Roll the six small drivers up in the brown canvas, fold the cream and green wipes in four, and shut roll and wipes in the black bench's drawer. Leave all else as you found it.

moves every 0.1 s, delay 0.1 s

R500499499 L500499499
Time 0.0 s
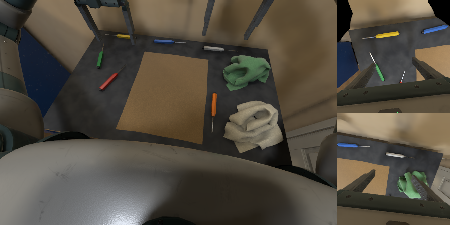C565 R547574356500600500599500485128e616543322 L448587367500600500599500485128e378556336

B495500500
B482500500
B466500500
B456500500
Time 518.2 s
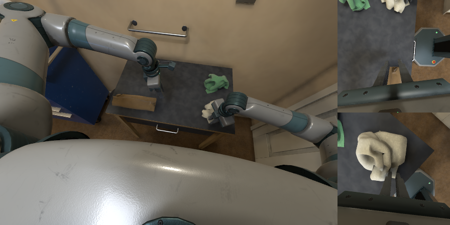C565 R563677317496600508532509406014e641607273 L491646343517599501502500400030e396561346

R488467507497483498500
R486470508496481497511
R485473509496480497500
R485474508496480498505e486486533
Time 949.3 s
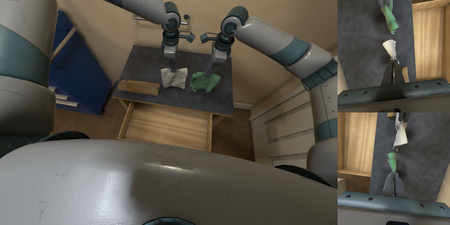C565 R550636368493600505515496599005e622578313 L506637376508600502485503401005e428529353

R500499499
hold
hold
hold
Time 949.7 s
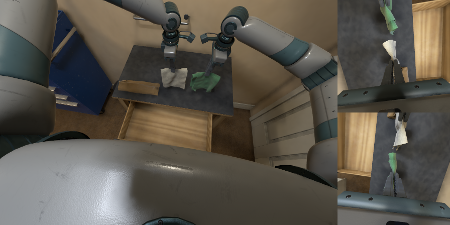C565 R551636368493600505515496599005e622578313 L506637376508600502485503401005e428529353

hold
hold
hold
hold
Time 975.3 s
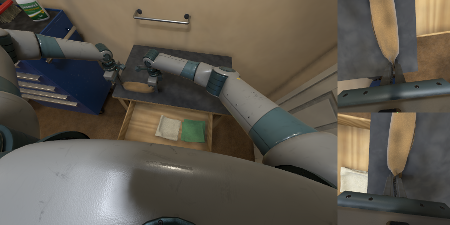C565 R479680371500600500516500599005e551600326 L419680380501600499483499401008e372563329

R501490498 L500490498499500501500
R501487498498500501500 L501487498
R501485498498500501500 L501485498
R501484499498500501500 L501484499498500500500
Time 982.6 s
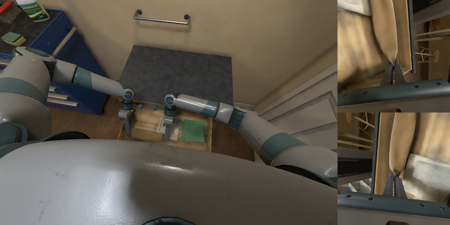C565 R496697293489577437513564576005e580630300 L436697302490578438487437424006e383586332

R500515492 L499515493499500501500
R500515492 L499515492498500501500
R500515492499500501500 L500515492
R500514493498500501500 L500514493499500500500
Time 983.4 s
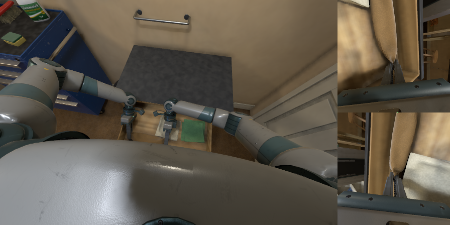C565 R495708288488574434513567573005e576635295 L436708297489575435487434426006e387595330

R500504497499500500500 L500504498
R500502498
L500502498500500500500
hold
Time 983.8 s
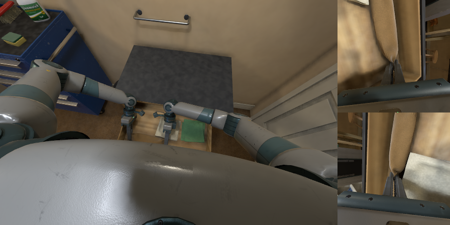C565 R495709287489574434513567573005e575635295 L435709297489575435488434426005e387596330

hold
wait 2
R501500498501500500514 L500501498500500500514
R501499498501500500508 L500500498500500500508
R501498498 L500499498
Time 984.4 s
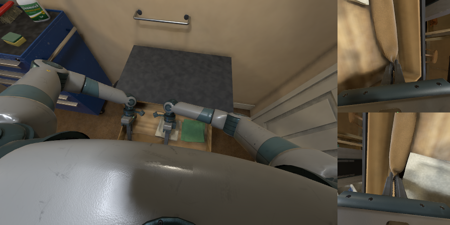C565 R495708288489574434513567573013e576635296 L435709297489574434488433427014e386596330

R500500499500500500507 L500502498500500500506
R500498499 L501500498
R501499500 L501500499
R502494504 L501496503
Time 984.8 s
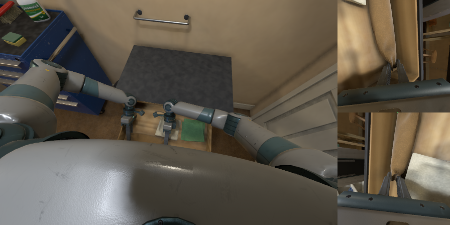C565 R495708287489574433513567573019e576635296 L435708297489574434488433427019e386596330

R504488510501500500503 L501491507501500500503
R507479516 L501483514
R510473519503501501500 L502477517502500499500e497482507
R512468519506501501500 L504473518503499498500
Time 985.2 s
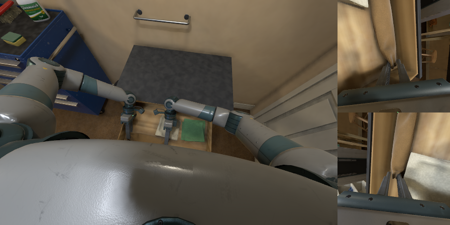C565 R496703290489574434513567573022e577634297 L436705299489575434488434426022e386594330

R513466518509502501503 L506471516505499498500
R514466516510502501500 L508471514507499497500
R516466515511502501500e530482509 L509470513509498496503
R520468512510502501500 L510470512509498495500
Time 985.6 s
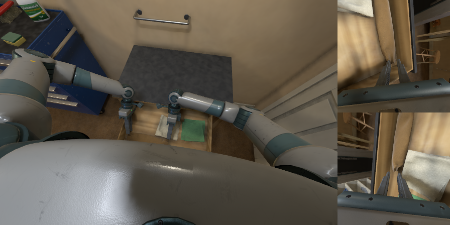C565 R501692297486581443514559580025e585629300 L437696305492579439487439422022e382586331

R524470510510502501500 L511471510509498494500
R528472508509502502500 L513473506509499494500
R531474507509501502503 L514475503509499493500
R532474506508501502500 L514477501509500492500
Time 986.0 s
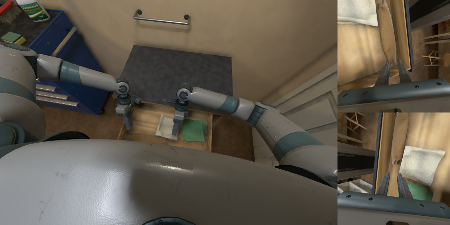C565 R509682301484587453515549586025e597623301 L441686309499586448484449415025e376579329

R532475505508501501500 L514478500508500492500e485485492
R532475506509501501500 L514478499508500492500e486486492
R531476506509501501500 L514478498508500492500e487487492
R526479504507501501500 L512481499507500493500
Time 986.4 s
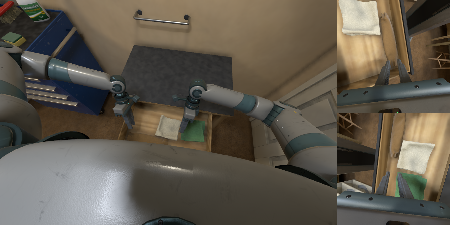C565 R519674303482591463515540590028e610617299 L445679309507590457480459411025e370574326

R520484503505501501500 L509486498505500495500
R512490502 L505491499503500497500
L503496499
hold
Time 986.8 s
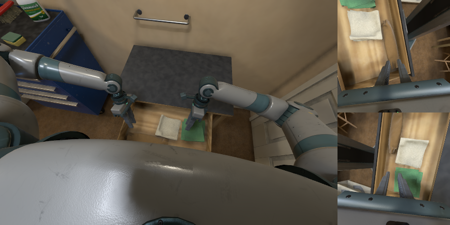C565 R526669305480593469516535592028e618613296 L448674309512592463478466409025e367570324

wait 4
R500500498 L500500499
hold
hold
hold
R506497502501500500503 L506499497501500497500
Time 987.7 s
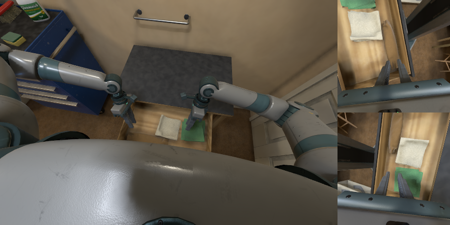C565 R526669304480593468516535592028e618613296 L448674309512592463478466409025e367571323

R513495504502500500504 L513500495502501494500
R521491507504500500500 L523500491503502490500
R527489509505500500500 L529501489504502487500
R531487511505500500500 L534501487504502485500
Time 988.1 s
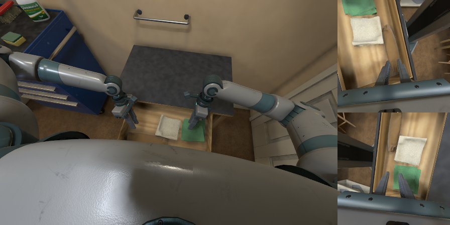C565 R531667307480594472516532594032e623610294 L454675307520591465473471408025e366573322

R533487512505500500503 L535501487505502484500
R533487511505500500500 L535500486505502484500
R533487511505500500500 L535500486505502484500
R532487511505499500500 L534500486505502484500
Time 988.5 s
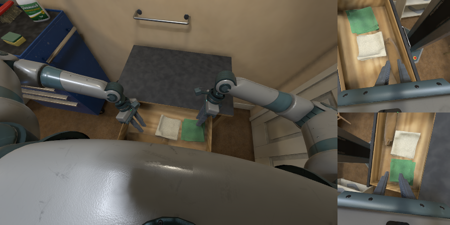C565 R542662311480595477516526595035e632604290 L466675303536588469467482408025e366578320

R532486511505499500503 L534500486505502484500e503515496
R532487511505500500500 L534500485505502484500
R533487512506500500500 L533501483504501484500
R533487512506500500500 L529503477504499484500
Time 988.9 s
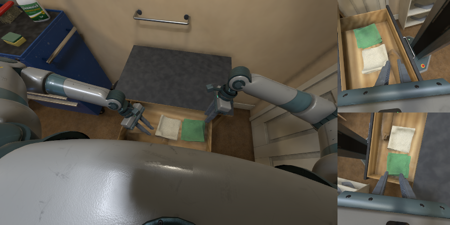C565 R553658315480597483515520597038e640597285 L477676298551582473462493408025e367584319

R533487511506500499504 L524504471504496484500
R532487510505500499500 L517506464503494485500
R532487509505500499500 L511508459502492486500
R533487509505500499500 L506509457502490487500
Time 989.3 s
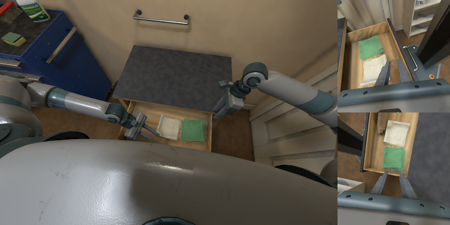C565 R564654319481598489515514598042e647591278 L484678288565573479467503406025e363595308

R534488509506500499504 L504511456502489488500e480531441
R534488509506500499500 L503512457502489490500e484529440
R534489509506500499503 L503514458503489492500e488528441
R535489508506500499500 L503516465506491498500
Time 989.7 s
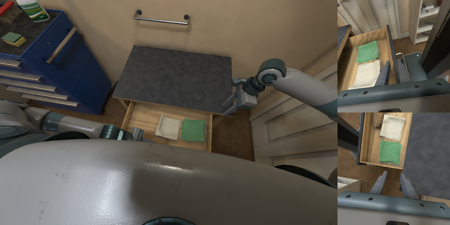C565 R574651322481598495515508599049e652587273 L486682275575565488478508403025e358603293

R534489508506500499500 L503519474508492503500
R528490507505500499500 L503518486510494508500
R521493505 L503518494510495511500
R512496503 L502516499511496513500
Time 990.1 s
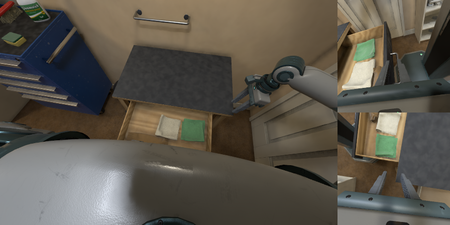C565 R585647326482598501515501599049e657580265 L487689267572570501486517402025e358614274

R506498501501500500500 L502516501510496513500
L502516500510497513500
R500499499 L502516500510497514500
L502515500510497514500
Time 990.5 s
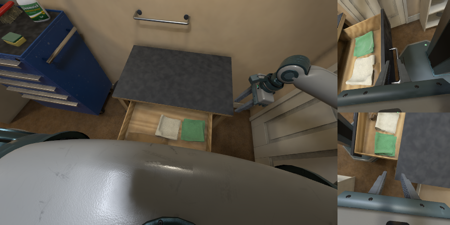C565 R587647326482598502515501599049e658580264 L487694267562578511486525404025e363621269

L502514500510497513500
L501512500508497511500
L501509500506498508500
L501506500504498505500
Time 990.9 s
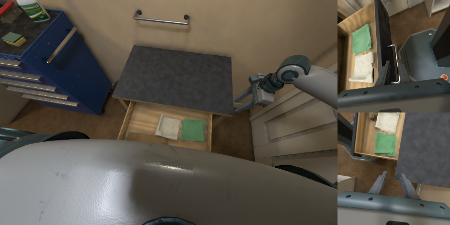C565 R587647326482598502515501599049e658580264 L488698268549584522485533407025e371631263

hold
L500506500501500501500
hold
hold
hold
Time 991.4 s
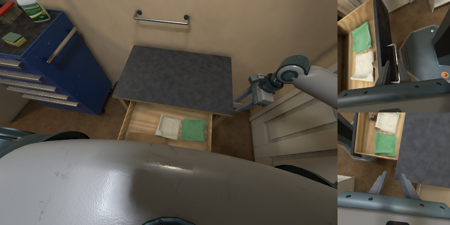C565 R587647326482598502515501599049e658580264 L488698268547585524485534407024e373632262

hold
R499498500
hold
hold
R499499500
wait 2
L500504500
L499503498
L497501496
L496499493
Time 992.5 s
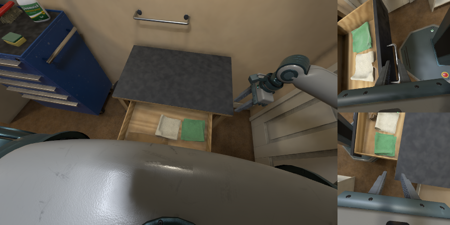C565 R587647326482598502515501599049e658580264 L488698267547585524485535407024e373632262

L496500490
L498500490
L501504493
L504507497
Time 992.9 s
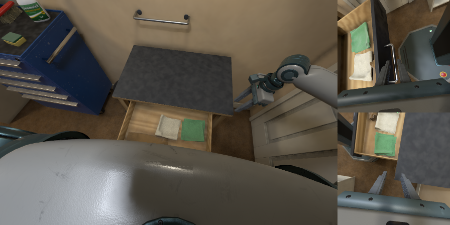C565 R587646326482598502515501599049e658580264 L487698265547585524485534407025e372632260

L505509500
L505509502
L504509502
L505509502
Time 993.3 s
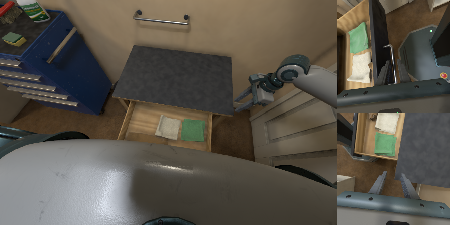C565 R587647326482598502515501599049e658580264 L489701265547585524485534407025e373633259

L505509502
L505509502
L505510502
L504509502
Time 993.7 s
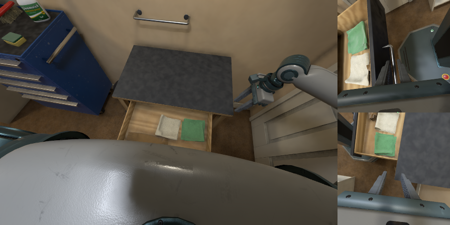C565 R587647326482598502515501599049e658580264 L491705266547585524485534407025e376635260

R499499499 L504508502
L503506501
hold
hold
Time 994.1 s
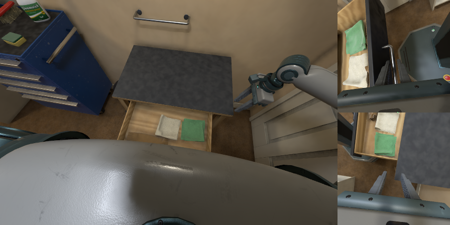C565 R587647326482598502515501599049e658580264 L492707266547585524485534407025e377636260

hold
hold
hold
L499500500
L498500500
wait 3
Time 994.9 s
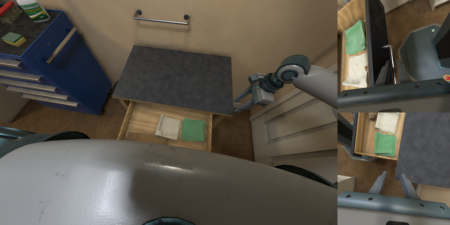C565 R587647326482598502515501599049e658580264 L492707267547585524485534407025e377636260

L500500499500500500475
hold
hold
hold
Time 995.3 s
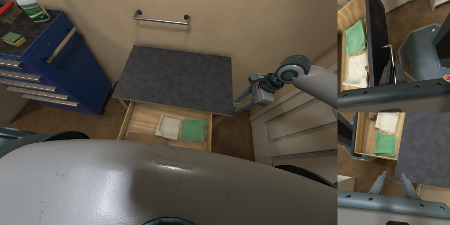C565 R587647326482598502515501599049e658580264 L492707267547585524485534407012e377636260

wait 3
L500500499
L500500501
L500500503
L500500505
L501500509
L502500512
L502500515
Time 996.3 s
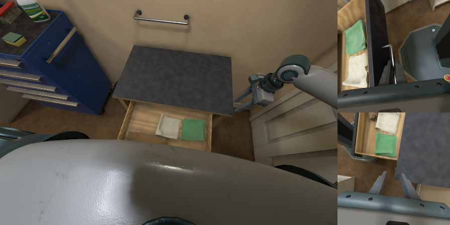C565 R587647326482598502515501599049e658580264 L492707268547585524485534407012e377636261

L502500517
L502500519
L503500520
L503500523
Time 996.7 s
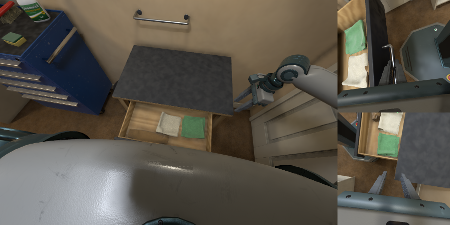C565 R587647326482598502515501599049e657580264 L493707274547585523485534407012e378636266

L503500525
L503500527
L503500528
L503500529
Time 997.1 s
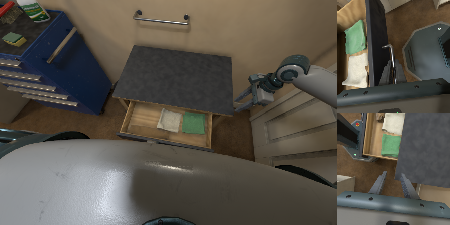C565 R587647326482598502515501599049e657580264 L494707282547585523484533407012e379636271

L503500530
L503500531
L503500532
L503500533
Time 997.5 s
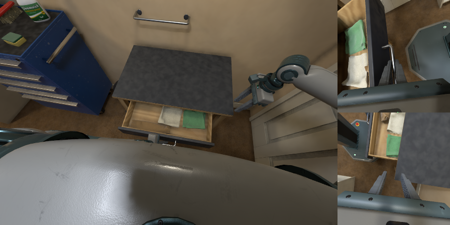C565 R587647326482598502515501599049e657580264 L496707290547585523485533407012e380635276

L503500533
L503500534
L503499534
L502499534
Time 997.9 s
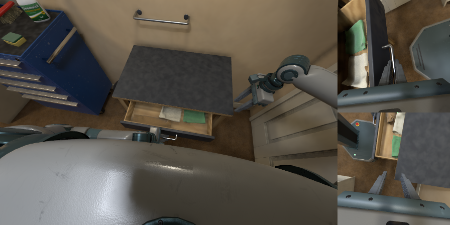C565 R587647326482598502515501599049e657580264 L498707301547585523484533407012e383634284

L502499533
L502499533
L502499532
L501499531
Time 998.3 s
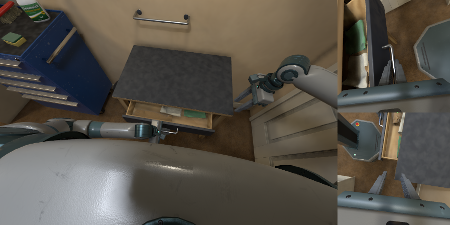C565 R586647326482598502515501599049e657580264 L499707311547585523484533407012e385632290

L501499530
L500499529
L500499528
L500499526
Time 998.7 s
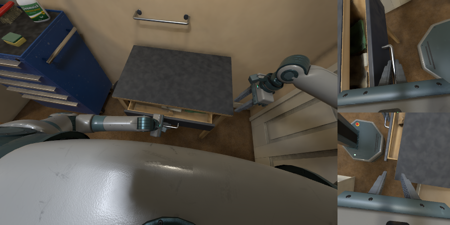C565 R586647326482598502515501599049e657580264 L501707320547585523484533407012e387631296

L499499524
L499499522
L498499521
L498499519
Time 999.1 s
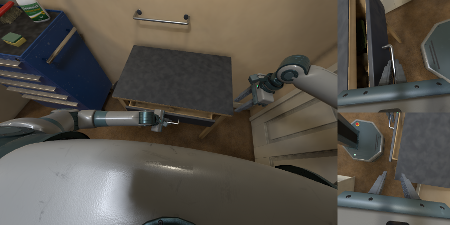C565 R586647326482598502515501599049e657580264 L502707326547585523484533407012e388630299

L498499517
L498499514
L497499511
L497499509
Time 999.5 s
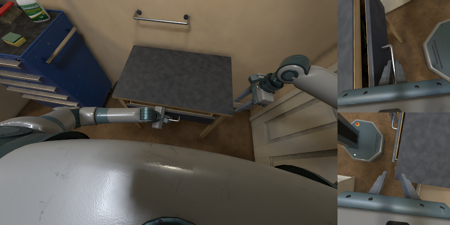C565 R586647326482598502515501599049e657580264 L503707330547585523484534407012e389629302

L496499507501501500500
hold
hold
hold
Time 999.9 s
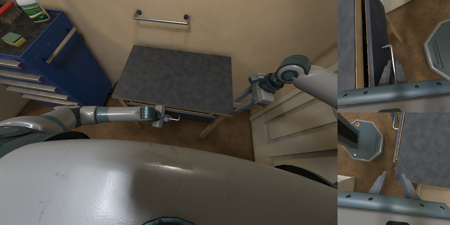C565 R586647326482598502515501599049e657580264 L503707332547585523484534407012e390629302

hold
L496499505
L496499506
L496499507
L496499507
L496499507
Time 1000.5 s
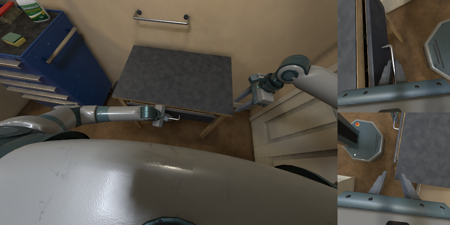C565 R586647326482598502515501599049e657580264 L503707333547585523484534407012e390628303

L496499508
L496499508
L497499508
L497499507501500501500
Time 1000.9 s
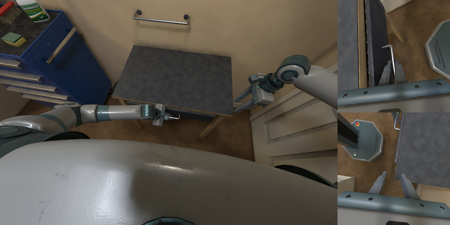C565 R586647326482598502515501599049e657580264 L503707334548585523484534407012e390628304

L497499507
L497499507
L497499508
L497499508
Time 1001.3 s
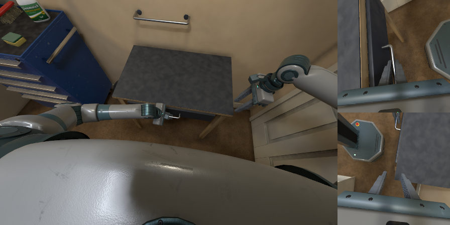C565 R586647326482598502515501599049e657580264 L504707336548585523484534407012e391628305

L497499508
L497499507
L497499507
L497499507
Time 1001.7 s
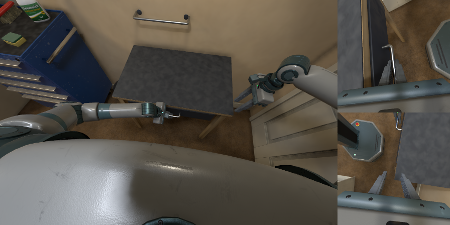C565 R586647326482598502515501599049e657580264 L504707338548585523484534407012e391627306

L497499507
L497499507
L497499507
L497499508
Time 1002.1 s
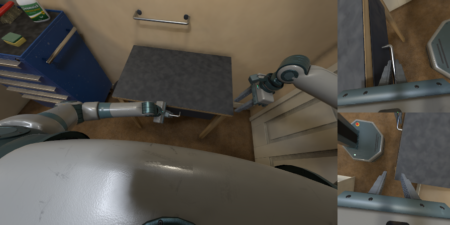C565 R586647326482598502515501599049e657580264 L504707339547585523484534407012e392627306

L497499509
L497499510
L499499500500500500500
hold
